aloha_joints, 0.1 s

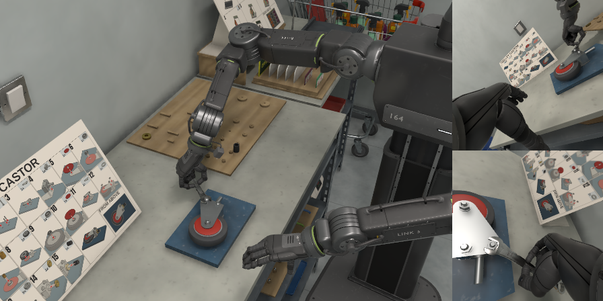R joints -5 86 -14 104 62 -62 64, 413 -485 58, -22 20 -96, 72 -62 -30, 2, tips 14 29 91, 15 49 92, 5 38 52, -9 36 47, -19 35 43. L joints 85 3 -106 64 102 -19 -11, 589 -168 116, 12 -27 -96, -41 87 -29, 81, tips 13 10 103, 18 -89 104, 3 -90 105, -11 -90 102, -24 -88 86. Torso joints 770. Base. Camera 1202 116 938, -67 -43 -61, -54 84 0
[1.478, 0.059, -1.853, 1.120, 1.776, -0.331, -0.194, 1.00, 0.013, 0.010, 0.103, 0.018, -0.089, 0.104, 0.003, -0.090, 0.105, -0.011, -0.090, 0.102, -0.024, -0.088, 0.086, -0.086, 1.498, -0.247, 1.820, 1.089, -1.084, 1.120, 0.02, 0.014, 0.029, 0.091, 0.015, 0.049, 0.092, 0.005, 0.038, 0.052, -0.009, 0.036, 0.047, -0.019, 0.035, 0.043, 0.770, 0.000, 0.000, 0.000]

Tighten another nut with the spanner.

[1.479, 0.060, -1.855, 1.122, 1.775, -0.330, -0.191, 1.00, 0.013, 0.010, 0.103, 0.018, -0.089, 0.104, 0.003, -0.090, 0.105, -0.011, -0.090, 0.102, -0.024, -0.088, 0.086, -0.088, 1.501, -0.248, 1.823, 1.089, -1.084, 1.125, 0.00, 0.015, 0.035, 0.087, 0.017, 0.043, 0.089, 0.005, 0.038, 0.052, -0.009, 0.036, 0.046, -0.018, 0.035, 0.043, 0.770, 0.000, 0.000, 0.000]
